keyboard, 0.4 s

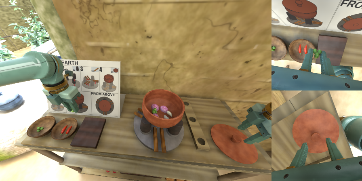R 436 379 171, 0 100 1, -34 1 -94, 48. L -281 344 268, -1 100 0, 98 1 -21, 20. Base. Head 5 41. Camera 1282, 0 66 75, 100 0 0

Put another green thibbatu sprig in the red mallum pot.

L> d108 r30 w9 e4 x5
